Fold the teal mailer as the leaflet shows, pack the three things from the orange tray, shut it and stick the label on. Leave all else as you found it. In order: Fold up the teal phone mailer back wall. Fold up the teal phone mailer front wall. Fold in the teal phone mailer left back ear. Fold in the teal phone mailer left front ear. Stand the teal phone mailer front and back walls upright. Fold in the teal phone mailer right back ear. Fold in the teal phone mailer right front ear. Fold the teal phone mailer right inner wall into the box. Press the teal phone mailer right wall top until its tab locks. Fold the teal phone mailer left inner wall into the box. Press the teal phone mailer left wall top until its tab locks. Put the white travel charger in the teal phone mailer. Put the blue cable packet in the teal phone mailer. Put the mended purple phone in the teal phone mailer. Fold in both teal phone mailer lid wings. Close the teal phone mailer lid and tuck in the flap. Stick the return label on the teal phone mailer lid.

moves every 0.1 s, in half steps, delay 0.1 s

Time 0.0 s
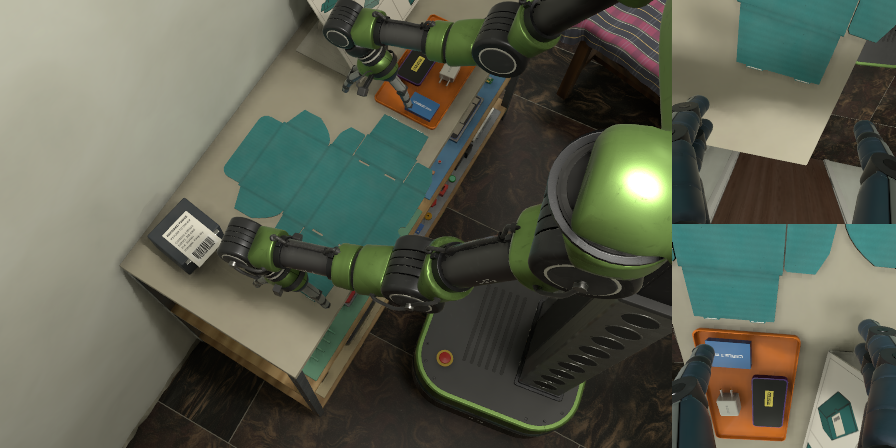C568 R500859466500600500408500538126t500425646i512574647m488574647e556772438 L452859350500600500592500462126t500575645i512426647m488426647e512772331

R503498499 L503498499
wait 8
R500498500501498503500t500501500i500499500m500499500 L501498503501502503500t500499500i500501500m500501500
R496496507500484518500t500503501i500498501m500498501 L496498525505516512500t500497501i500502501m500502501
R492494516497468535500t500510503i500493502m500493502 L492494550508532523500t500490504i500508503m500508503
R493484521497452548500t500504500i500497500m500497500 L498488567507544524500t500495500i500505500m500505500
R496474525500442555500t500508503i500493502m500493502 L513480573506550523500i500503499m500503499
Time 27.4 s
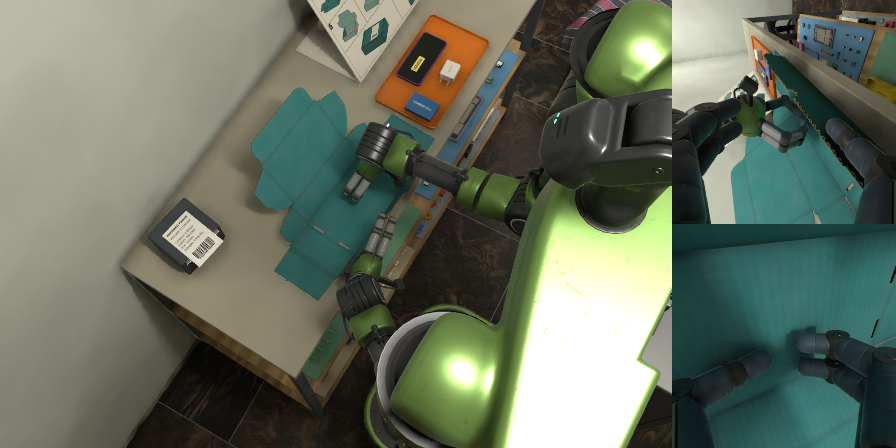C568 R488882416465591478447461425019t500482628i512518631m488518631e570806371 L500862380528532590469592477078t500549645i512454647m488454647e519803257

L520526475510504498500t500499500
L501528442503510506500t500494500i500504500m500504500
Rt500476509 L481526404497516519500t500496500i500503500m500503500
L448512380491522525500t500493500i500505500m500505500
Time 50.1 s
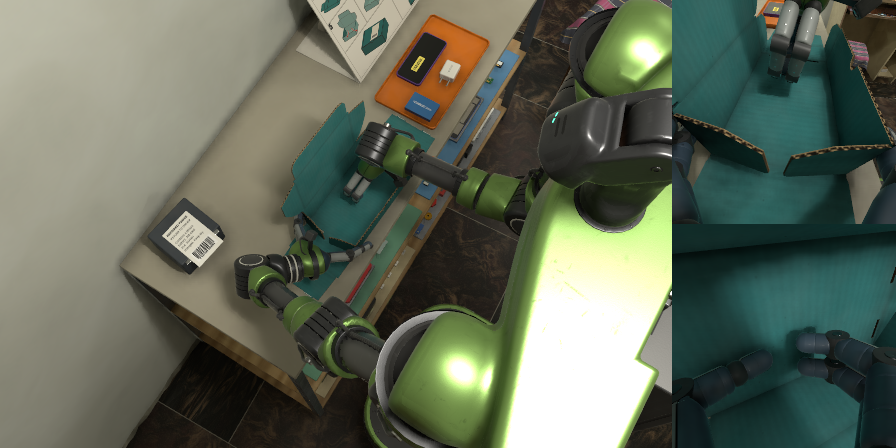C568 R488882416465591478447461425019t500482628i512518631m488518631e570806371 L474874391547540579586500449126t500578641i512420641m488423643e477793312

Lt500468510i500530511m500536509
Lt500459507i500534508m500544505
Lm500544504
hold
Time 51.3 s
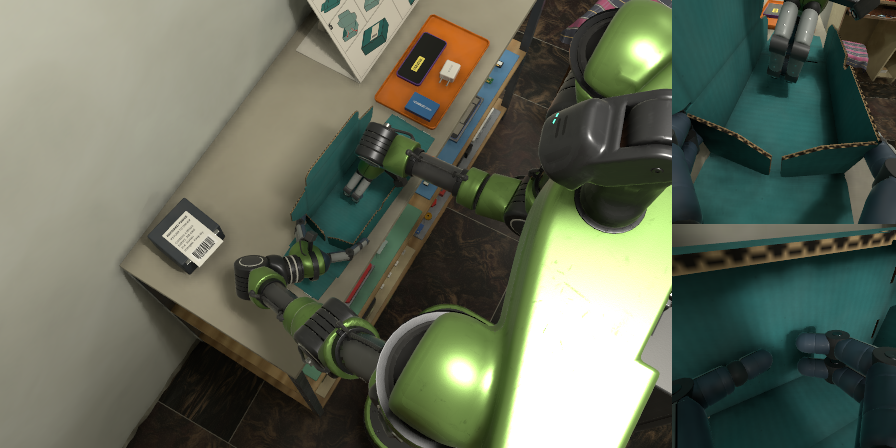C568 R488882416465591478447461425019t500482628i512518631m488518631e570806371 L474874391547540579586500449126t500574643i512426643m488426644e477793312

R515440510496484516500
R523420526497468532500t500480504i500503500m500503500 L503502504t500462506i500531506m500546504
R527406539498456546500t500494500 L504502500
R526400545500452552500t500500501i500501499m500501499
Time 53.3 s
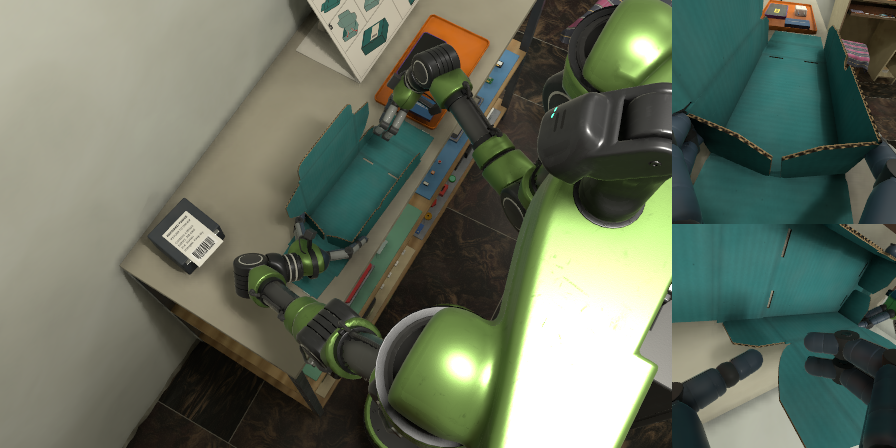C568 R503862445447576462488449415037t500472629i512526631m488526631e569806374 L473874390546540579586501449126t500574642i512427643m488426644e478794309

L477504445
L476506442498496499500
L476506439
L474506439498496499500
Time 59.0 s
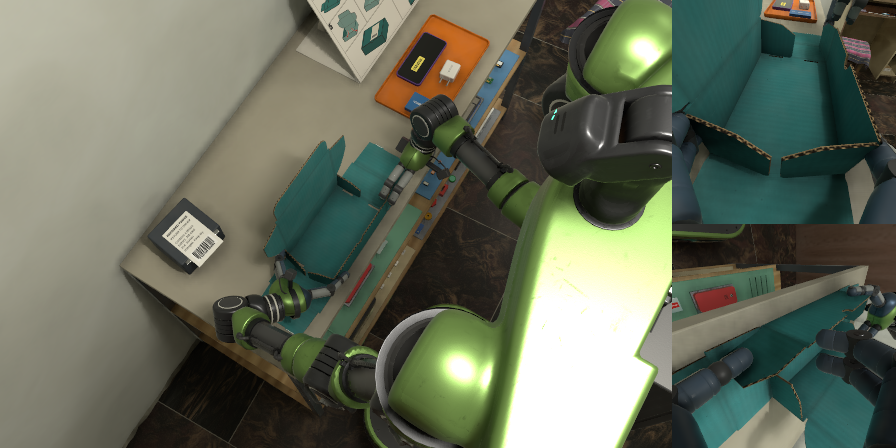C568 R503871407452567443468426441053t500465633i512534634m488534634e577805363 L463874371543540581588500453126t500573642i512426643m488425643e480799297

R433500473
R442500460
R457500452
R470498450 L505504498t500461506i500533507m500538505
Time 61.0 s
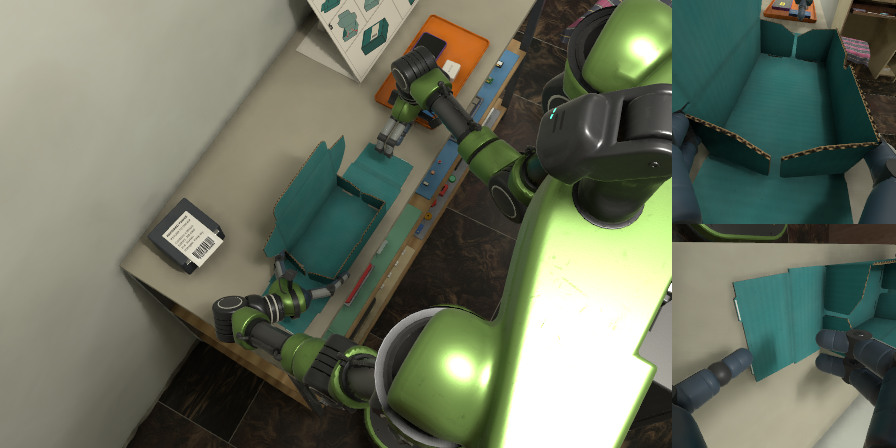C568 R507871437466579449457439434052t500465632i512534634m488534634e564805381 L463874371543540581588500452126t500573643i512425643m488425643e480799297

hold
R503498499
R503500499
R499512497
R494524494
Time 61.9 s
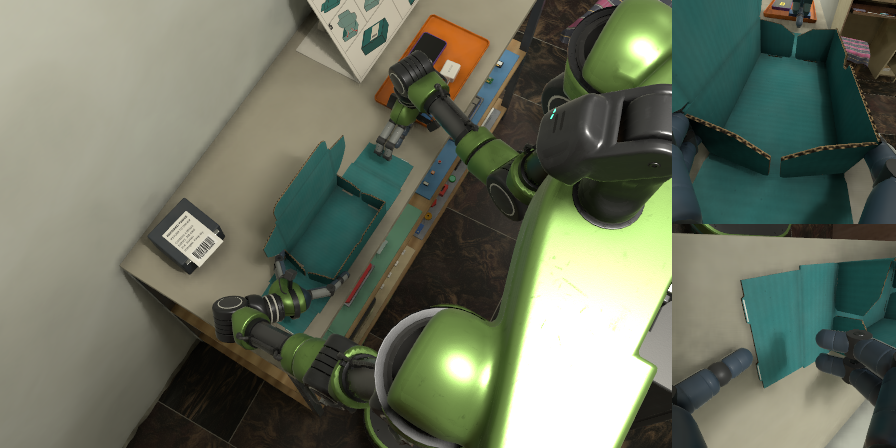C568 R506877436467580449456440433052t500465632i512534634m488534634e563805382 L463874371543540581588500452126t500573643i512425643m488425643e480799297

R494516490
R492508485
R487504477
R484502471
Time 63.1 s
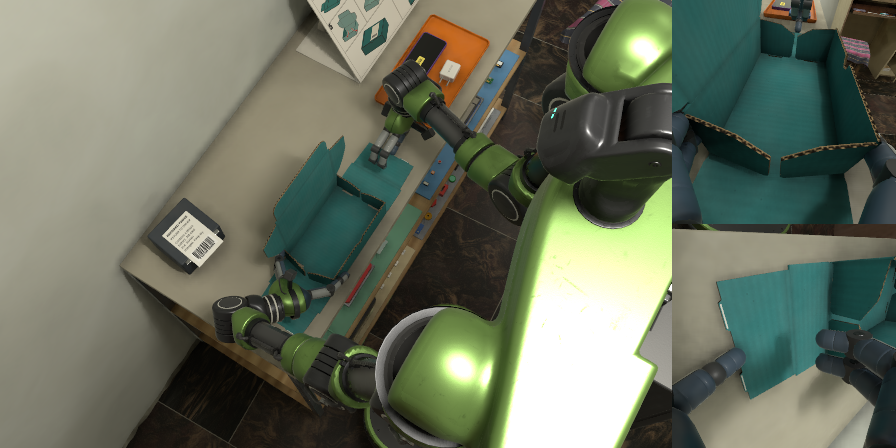C568 R503875432467581451456441433059t500458634i512534634m488534634e564805379 L463874370544540581588500452126t500573643i512425643m488425643e480799297

R491466482t500510499
R489464478t500512498
R487466473t500512498
R485470469t500513498
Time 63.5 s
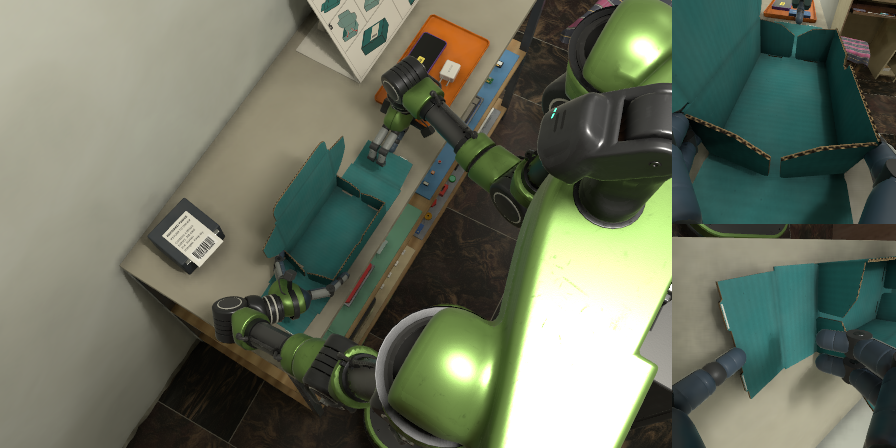C568 R502870430467580450456441433051t500466633i512534634m488534634e565805378 L463874370543540581588500452126t500573643i512425643m488425643e480799297

R487474477t500501499
R491478486t500496500
R505484507501500503500
R521494529t500496501
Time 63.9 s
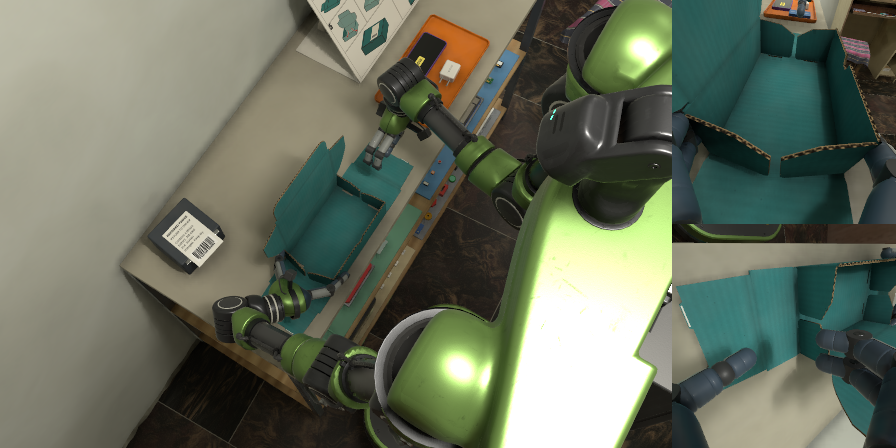C568 R500866427467580450456440433051t500466632i512534634m488534634e566805377 L463874371543540581588500452126t500573643i512425643m488425643e480799297

R534516547502500505500
R536538551501500507500t500499500
R530558541500500509500
R521562525498500508500
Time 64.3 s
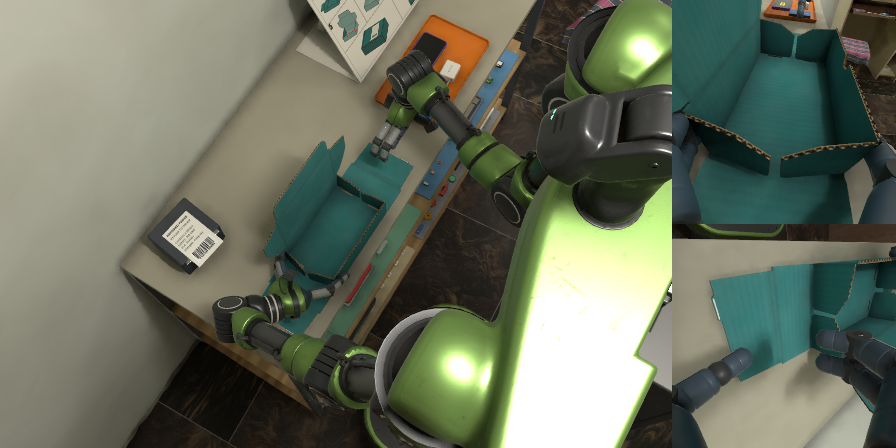C568 R505871434464579450458439433053t500465633i512534634m488534634e565805379 L463874371543540581588500452126t500573643i512425643m488425643e480799297

R511548508498500508500
R502530496500500509500
hold
hold
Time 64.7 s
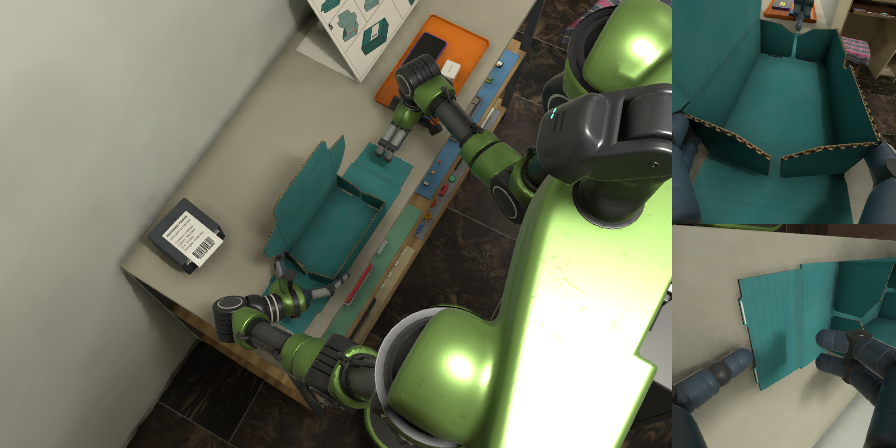C568 R506877435461577449461436434052t500465633i512534634m488534634e565805380 L463874371543540581588500452126t500573643i512425643m488425643e481799297

R499500497
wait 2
R501494498
R500490500
R503494504500500491500
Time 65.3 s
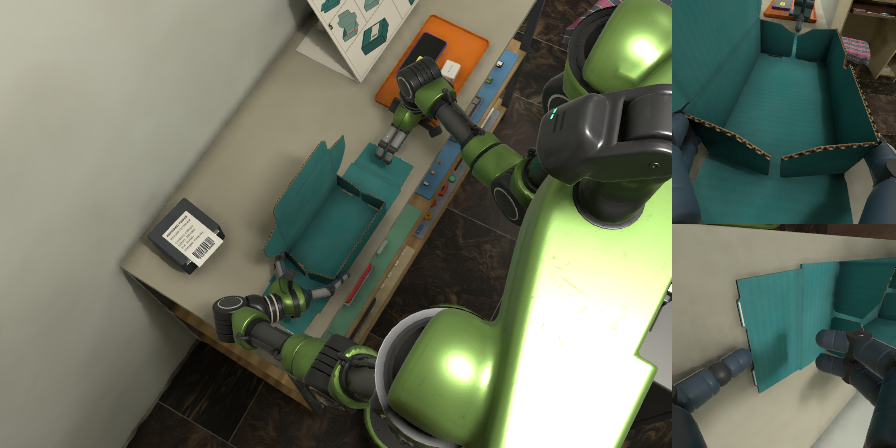C568 R505877435460577450462436433052t500465633i512534634m488534634e565805379 L463874371543540581588500452126t500573643i512425643m488425643e480799297

R502504508500500482500
R501512507500500482500
R499516502
R497512494
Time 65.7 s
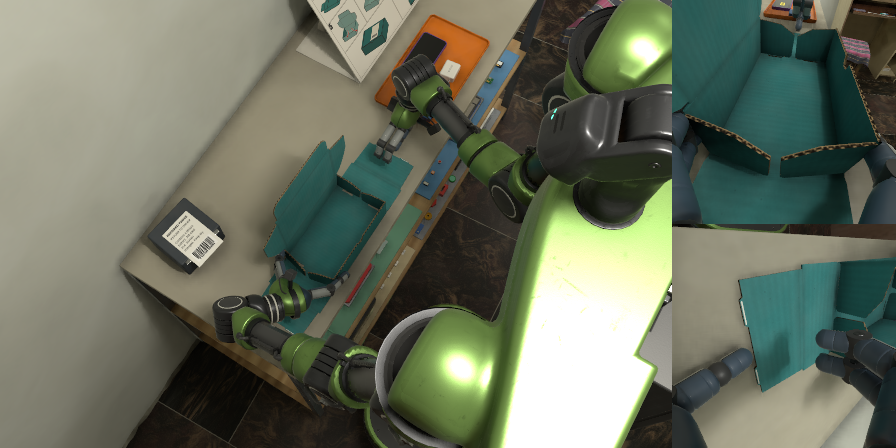C568 R506877436466579450457439433052t500465633i512534634m488534634e563805382 L463874371543540581588500452126t500573643i512425643m488425643e481799297

R492506485
R486502475
R481502467
R484500471t500498501
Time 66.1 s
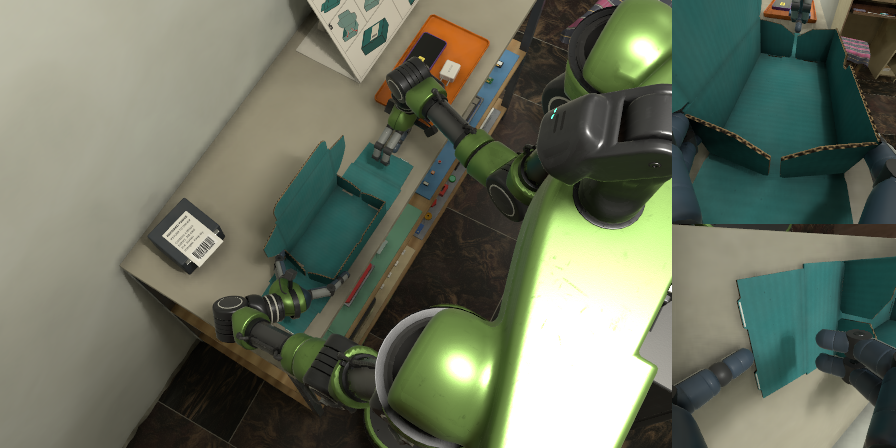C568 R504878434467580450456440433051t500466632i512534634m488534634e563805381 L463874371543540581588500452126t500573643i512425643m488425643e480799297

R489500478
R493498483
R496494486t500503502
R496490486t500505501
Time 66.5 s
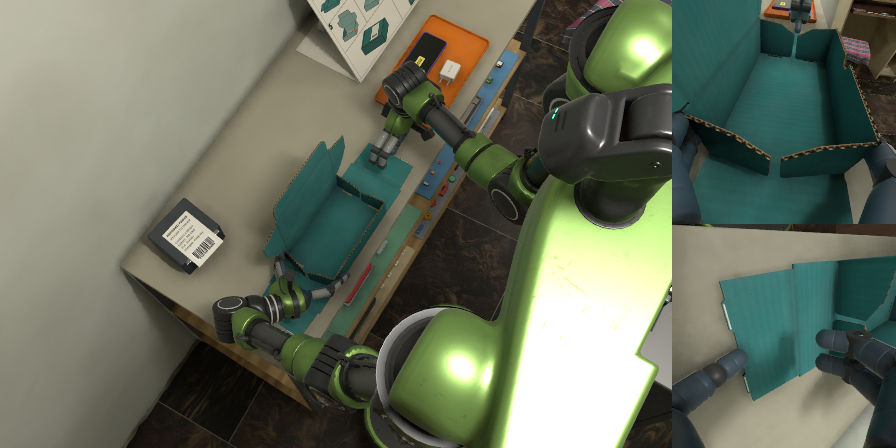C568 R503877433467581451456441432057t500460632i512534634m488534634e564805380 L463874370543540581588500453126t500573643i512425643m488425643e480799297

R496484486
R494478486t500509500
R492472485t500511499
R490468481t500512499
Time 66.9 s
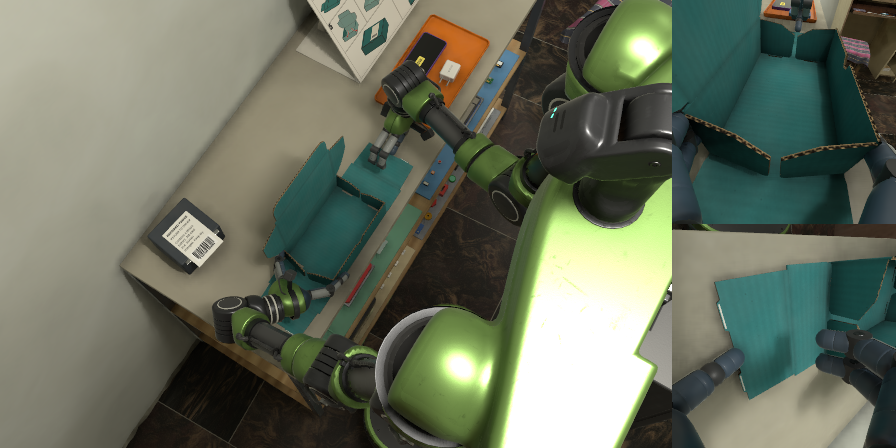C568 R503875432468581451456441432060t500457634i512534634m488534634e564805379 L463874370543540581588500452126t500573643i512425643m488425643e480799297

R488466476t500514498
R485468472t500515498
R485472469
R488474480t500499500
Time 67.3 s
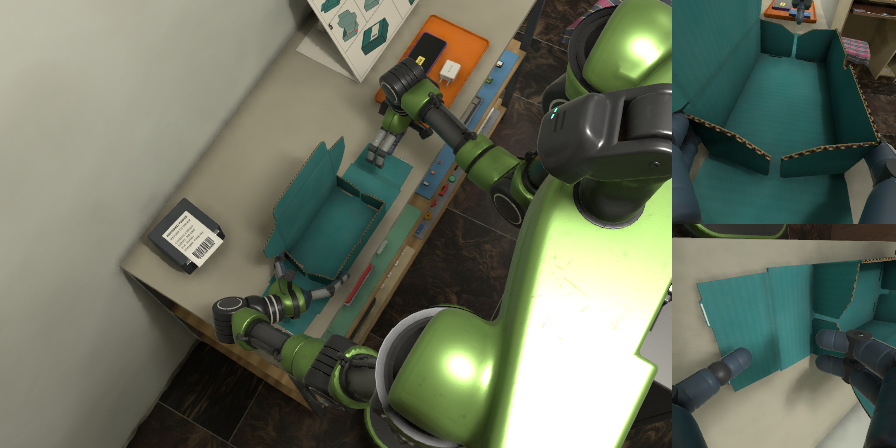C568 R501870429467580450456441433048t500469632i512534634m488534634e565805377 L463874371543540581588500452126t500573643i512425643m488425643e480799297

R493480487t500495500
R509484509501500503500t500494500
R523492533
R536512548502500505500t500498500
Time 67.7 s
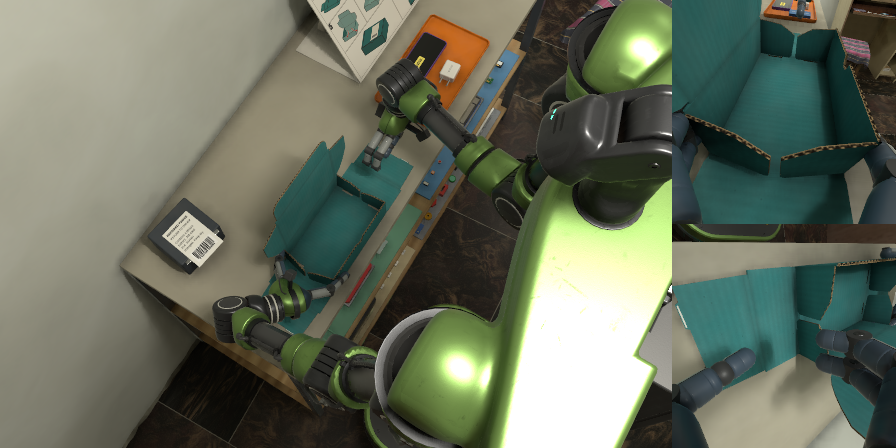C568 R500867427467580450456440433051t500466632i512534634m488534634e566805377 L463874371543540581588500452126t500573643i512425643m488425643e480799297

R537536554501500507500
R530556541500500509500
R522562527497500510500
R510548510498500508500
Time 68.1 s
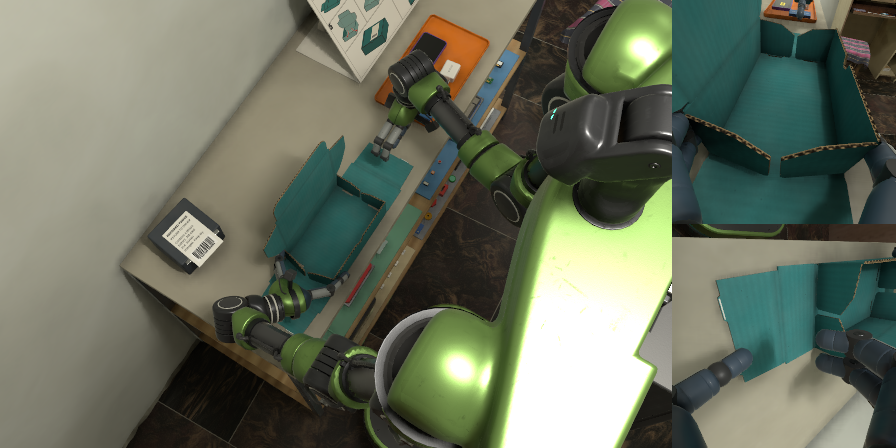C568 R505872435464579450459438433052t500465632i512534634m488534634e565805380 L463874371543540581588500452126t500573643i512425643m488425643e480799297

R501530498500500509500
hold
R499504493
R500500496
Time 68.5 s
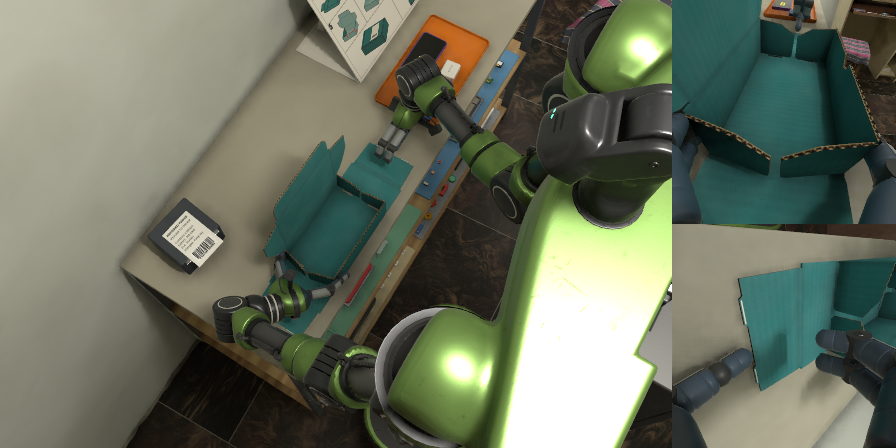C568 R505877435461577449461436434052t500465632i512534634m488534634e565805380 L463874371543540581588500452126t500573643i512425643m488425643e480799297

hold
hold
hold
R500494500
R502490501
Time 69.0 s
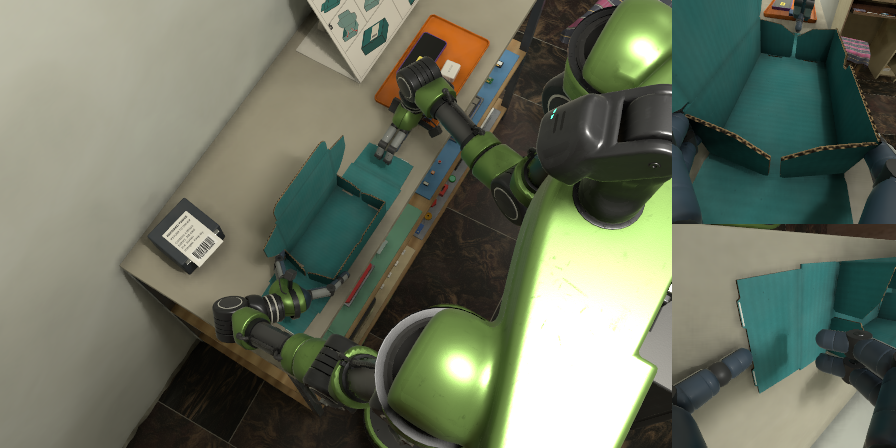C568 R505877435460577449462436433052t500465632i512534634m488534634e565805380 L463874371543540581588500452126t500573643i512425643m488425643e480799297

R503494504500500491500
R502504508500500482500
R501512507500500482500
R499516502
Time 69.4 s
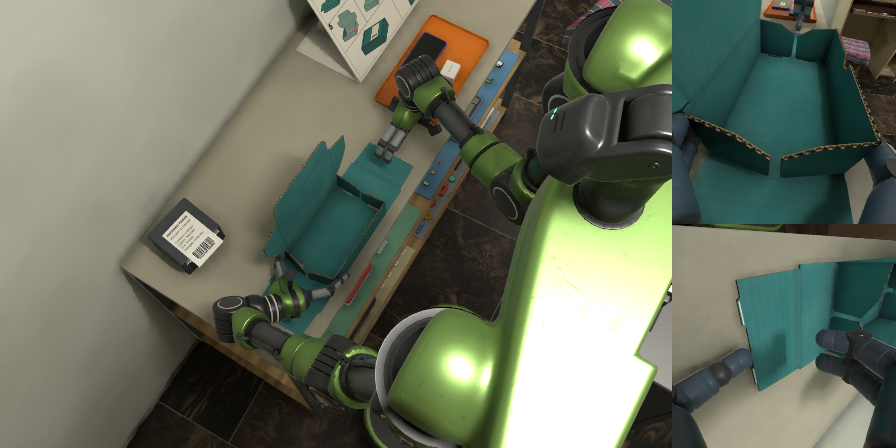C568 R506877436464579449459438433052t500465632i512534634m488534634e564805381 L463874371543540581588500452126t500573643i512425643m488425643e480799297

R497512494
R492506485
R484502471
R478502461
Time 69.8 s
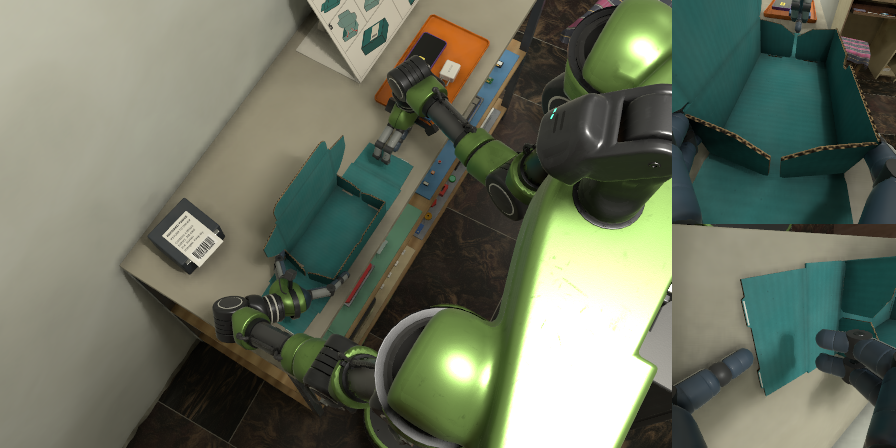C568 R505878435467580450456440433051t500466632i512534634m488534634e563805381 L463874371543540581588500452126t500573643i512425643m488425643e480799297

R482500466t500498501
R486500475
R492500480
R493496483t500505502
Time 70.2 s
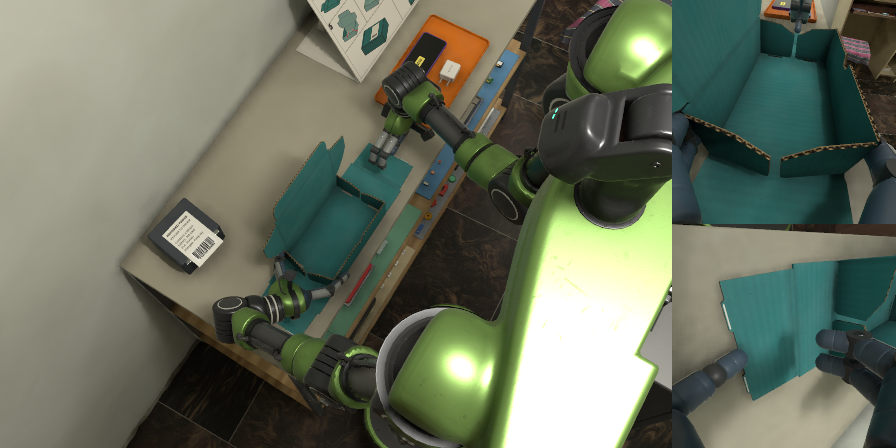C568 R503877432468581451456441432057t500460632i512534634m488534634e564805380 L463874370543540581588500453126t500573643i512425643m488425643e480799297

R495492484t500507502
R494486486t500509501
R495482484t500511500
R493476483t500514499
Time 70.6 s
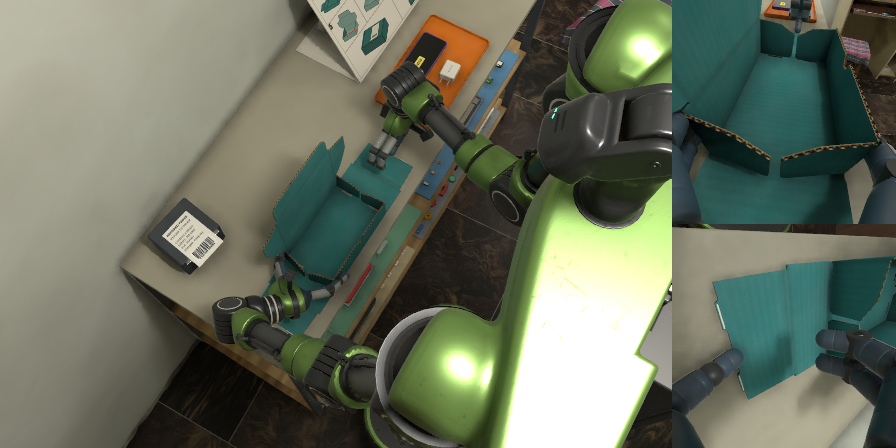C568 R502876432468581451455441432062t500455634i512534634m488534634e564805379 L463874370543540581588500453126t500573643i512425643m488425643e480799297

R491470479t500516498
R488468476t500518497
R485470472t500520497
R485476469t500520497
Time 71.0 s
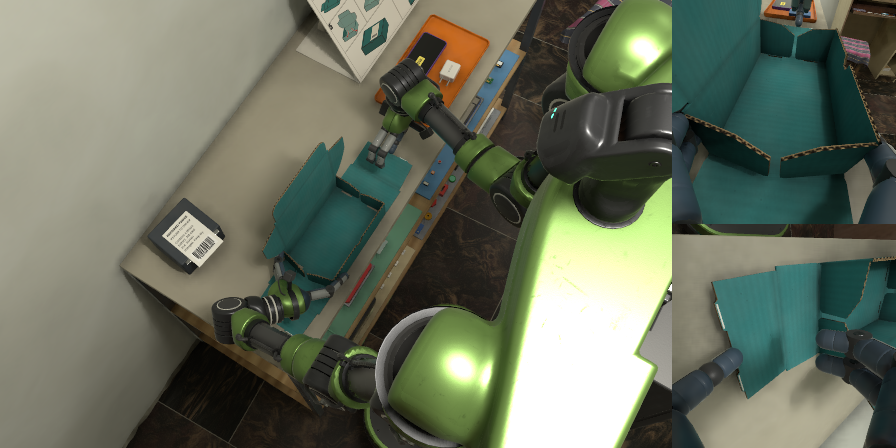C568 R502871431468581452455442432060t500457634i512534634m488534634e565805378 L463874370543540581588500453126t500573643i512425643m488425643e480799297

R484482467t500519497
R486490470t500516498
R503494495495498504500
R523496526497500505500t500500502
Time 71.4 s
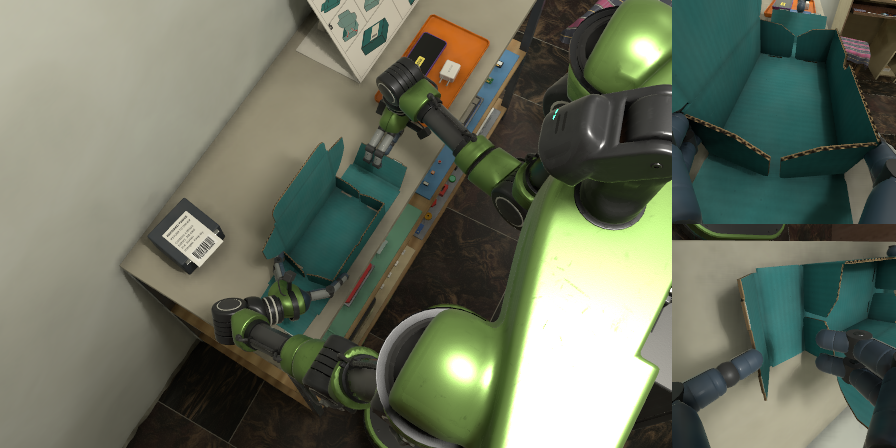C568 R499867427468581451456442432038t500479629i512534634m488534634e565805377 L462874370543540581588500453126t500573643i512425643m488425643e480799297

R536514547498500508500t500494503
R539534555497500510500t500489503
R531554544497500510500t500488502
R522560527498500508500
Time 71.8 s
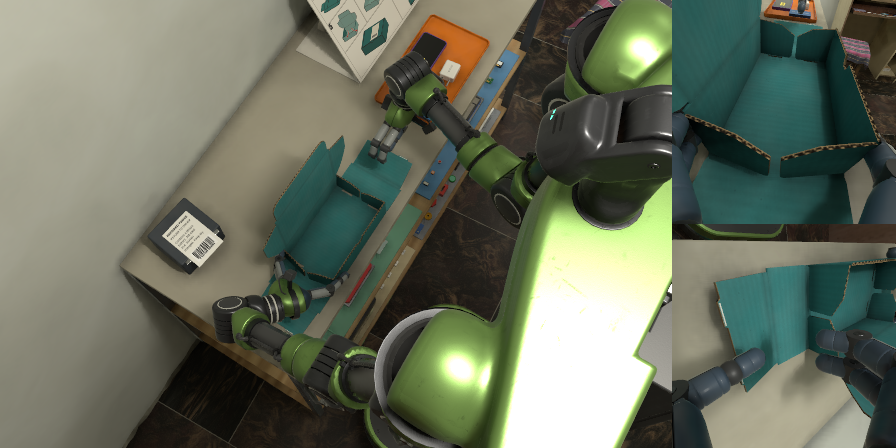C568 R504869434465579450458439433045t500472632i512534634m488534634e565805379 L463874371543540581588500453126t500573643i512425643m488425643e480799297

R509548509500500509500t500495500
R502530496500500509500
hold
R499504493
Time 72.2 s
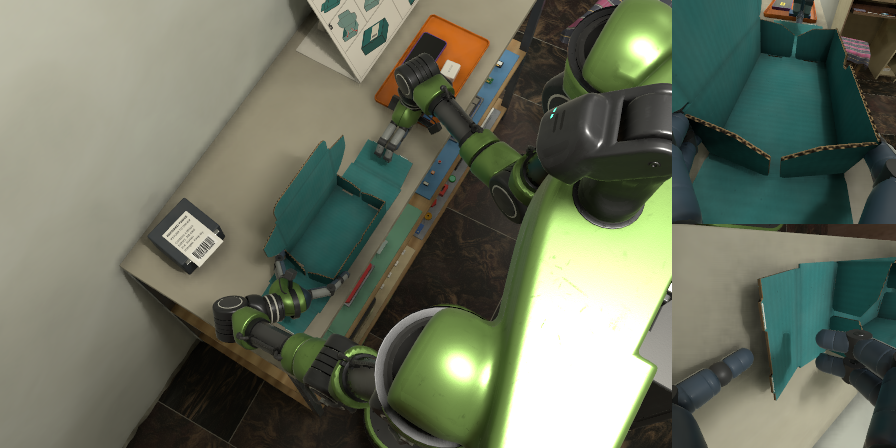C568 R505877436461577449461436434052t500465632i512534634m488534634e565805380 L463874371543540581588500453126t500573643i512425643m488425643e481799297

hold
hold
hold
hold
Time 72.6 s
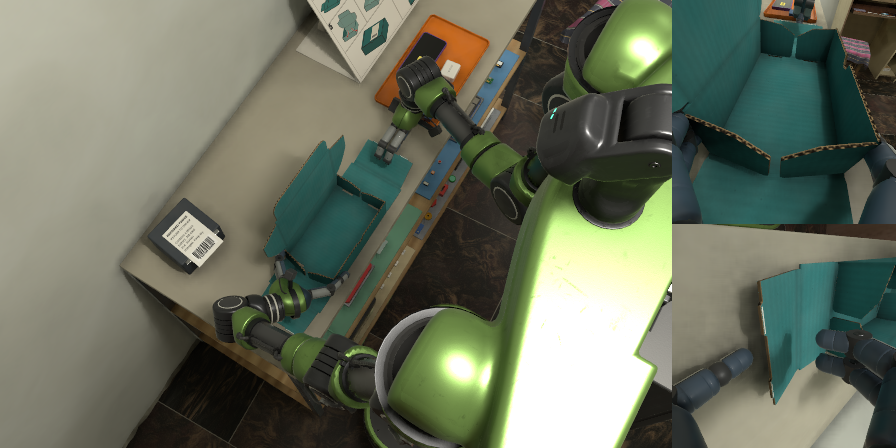C568 R505877435460576449462436434052t500465632i512534634m488534634e565805380 L463874371543540581588500453126t500573643i512425643m488425643e480799297

R492500485502500501500
R483500468503500504500
R476498456501500507500
R473490452497500510500t500499501i500501501m500501501
R479474462493498514500
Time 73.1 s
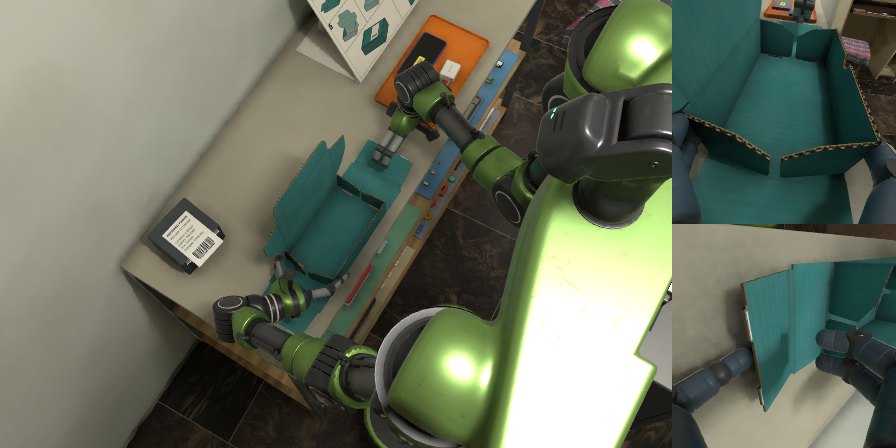C568 R503877431459576450463436433052t500465632i512534634m488534634e567805376 L463874371543540581588500453126t500573643i512425643m488425643e480799297

R486458475490498515500t500497503i500503503m500503503
R493442483483496518500t500498504i500502503m500502503
R496430486480496521500t500498503
R491420479472496523500t500500502
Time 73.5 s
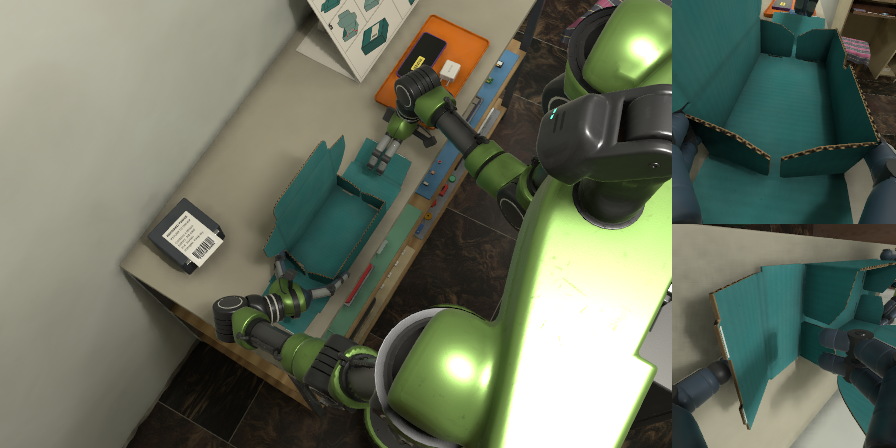C568 R500870426454569445469429437059t500461636i512537637m488537637e568806375 L463874371543540581588500452126t500573643i512425643m488425643e480799297

R483412468465494527500
R474420455460494529500
R466434444457492529500t500502500
R462456439455492530500t500503500
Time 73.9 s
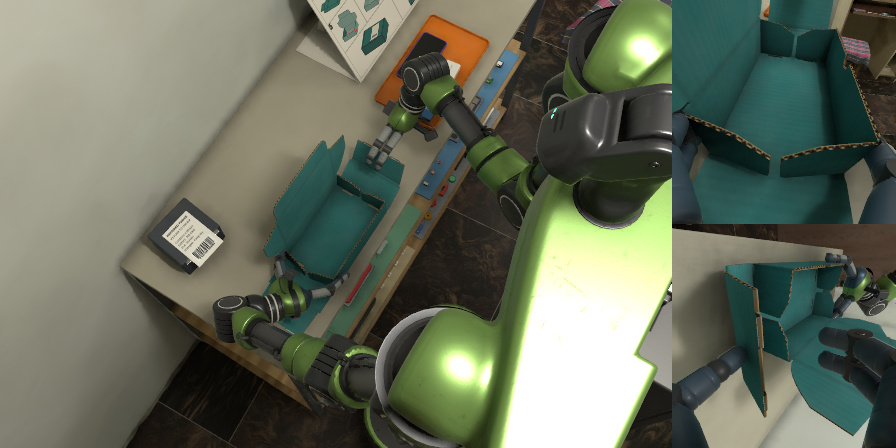C568 R497857421447551433482415450060t500460637i512537637m488537637e567806376 L463874371543540581588500452126t500573643i512425643m488425643e480799297

R462472439453492529500t500503499
R468488445456492527500
R475500457462494525500
R493522483465494522500
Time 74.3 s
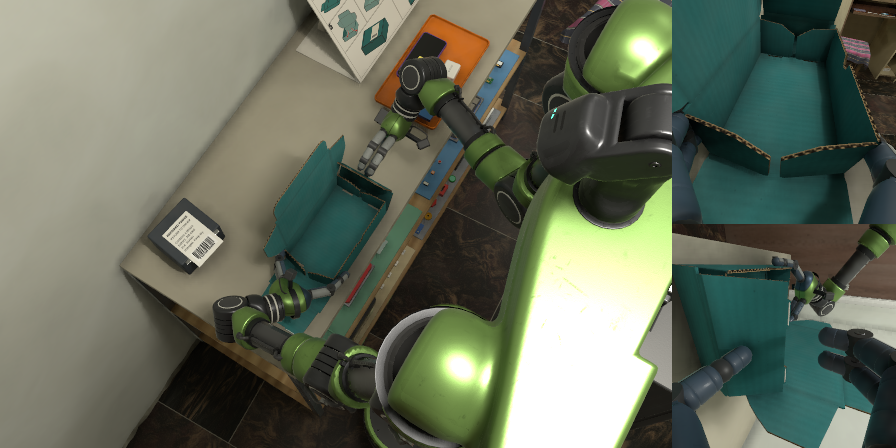C568 R491853412444526421497404471056t500464636i512537637m488537637e566805379 L463874371543540581588500452126t500573643i512425643m488425643e480799297

R509546509472496519500t500503495i500496495m500496495
R513564518486498509500t500504499i500496499m500496499
R509570514503500499500t500509497i500491498m500491498
R502560501518502491500t500514494i500487496m500486496
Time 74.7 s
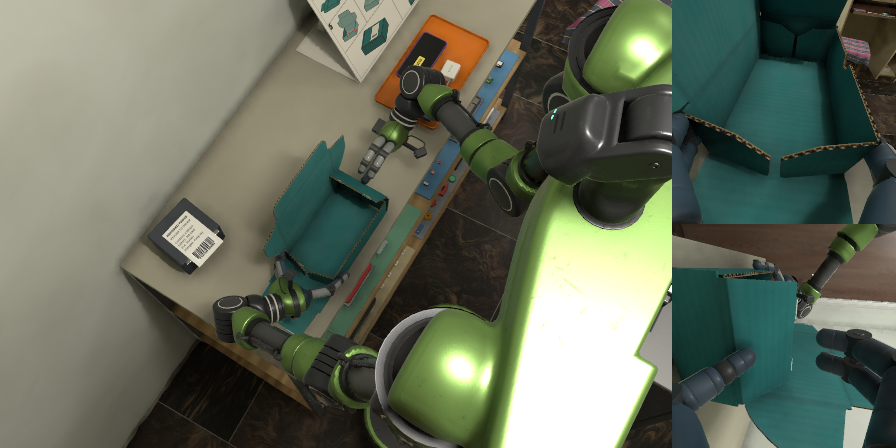C568 R492859413444509417506401484046t500470633i512534635m488534635e562804386 L463874371543540581588500452126t500573643i512425643m488425643e480799297

R497548494524504488500t500515492i500486494m500486494
R495532488529506488500t500513489i500486491m500486491
R494520490528506490500t500494502i500500499m500501499
R495512488527506492500i500504501
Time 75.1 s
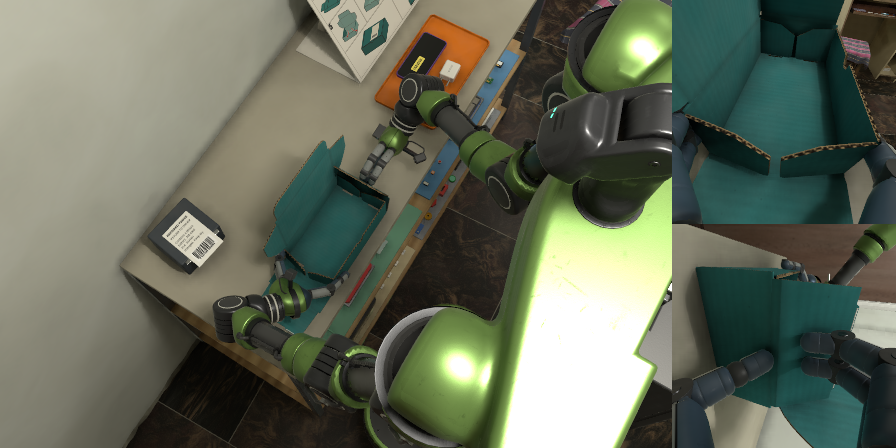C568 R491867412444522420501404473015t500486624i512518628m488518628e564805382 L463874371543540581588500452126t500573643i512425643m488425643e480799297

R495506488528506494500i500507504
R496504486533506493500t500496502i500506503
R496504486538508493500t500499500
R496502486i500505504
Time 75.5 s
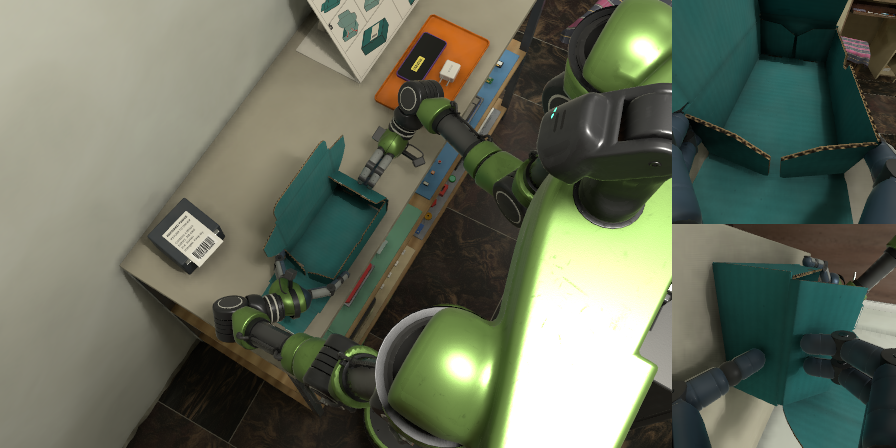C568 R490868411443537427496409458030t500475630i512522628m488523631e568806375 L463874371543540581588500452126t500573643i512425643m488425643e480799297

R497502489518504496500i500505504
Ri500504505
hold
hold
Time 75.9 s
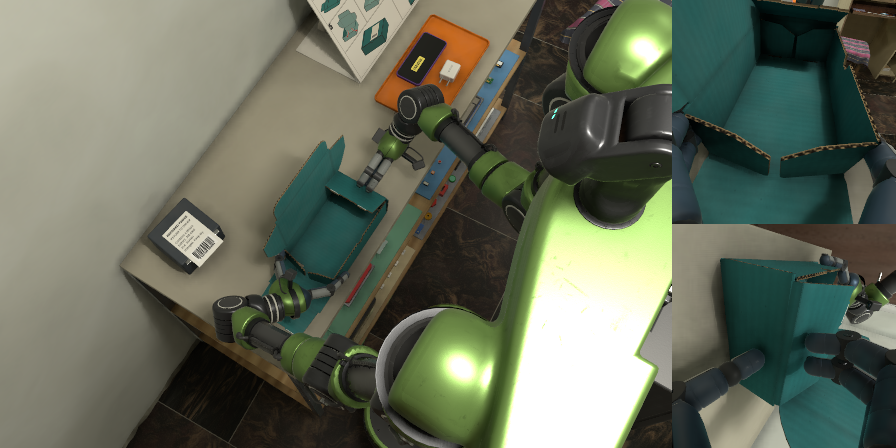C568 R490868411442545432493414449032t500475629i512526630m488523631e570806372 L463874371544540581588500452126t500573643i512425643m488425643e480799298

hold
Ri500500502 L501498498500500500500
Ri500499502
Ri500498502
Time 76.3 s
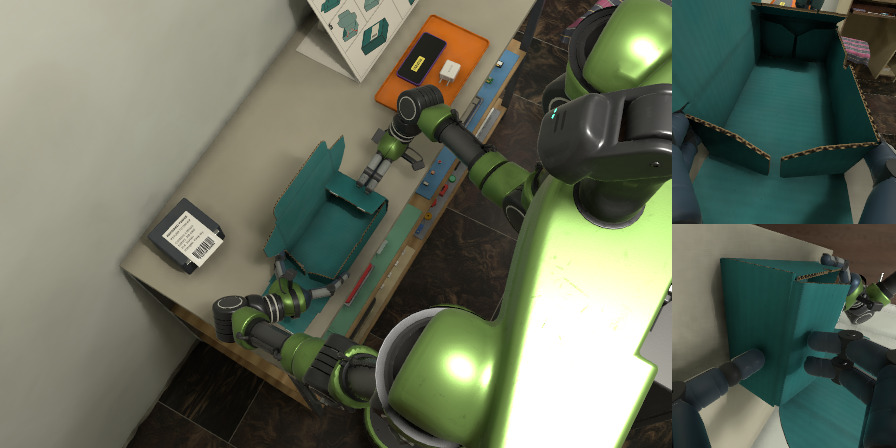C568 R490868411442545432493414449033t500475629i512527632m488523631e570806372 L463874371544540581588500452126t500573643i512425643m488425643e480799297

Ri500497501
R500502496502502501500i500497500 Lt500466506i500530507m500533506
R499502493512504499500t500501500i500495499m500499500 L503502499t500486504i500512504m500514504
R498502490525508495500t500502500i500497498m500498500 L504504500t500501500i500500501m500499500
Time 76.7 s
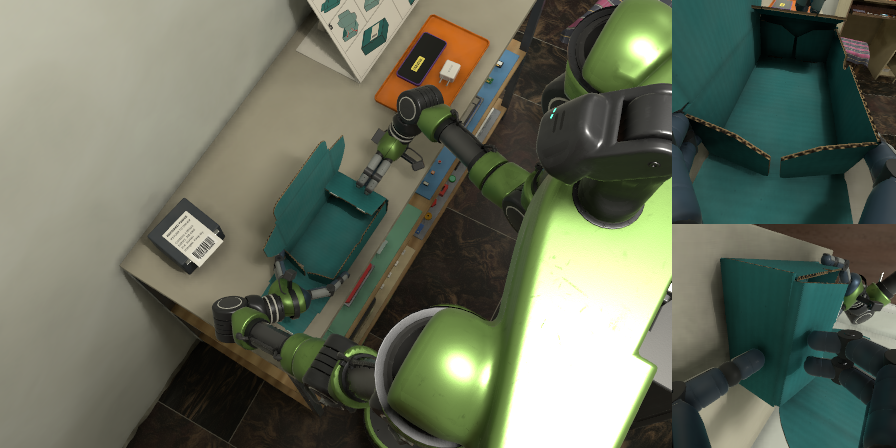C568 R490868411442546432493415449033t500475629i512527632m488523631e570806371 L463874371544540581588500452126t500573643i512425643m488425643e480799297

R498506487546514490500t500502499i500495498m500498499 L504506500497500501500t500502500i500499500m500498500
R498510487564520486500t500503498i500495498m500498499 Lt500502500i500498501m500498500
R497512489572526484500 L503504499t500502501i500499501m500497501
R497514494574528485500t500502499 Lt500506500i500496500m500495500
